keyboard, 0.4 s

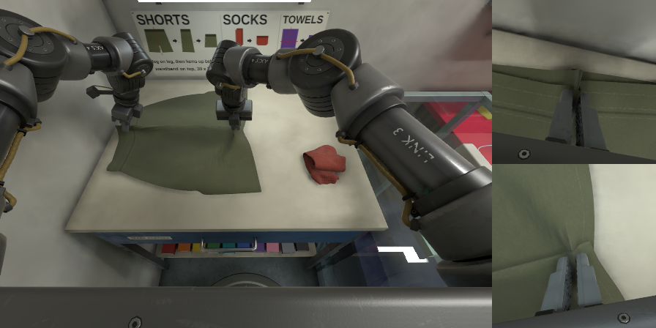R -36 523 539, 0 96 26, 100 0 -1, 8. L -421 516 529, -42 91 0, 1 0 100, 6. Base. Head 0 54. Camera 696, 0 81 58, 100 0 0

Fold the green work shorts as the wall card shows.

R> d6 r30 s7 x4 L> d8 r29 s3 x1
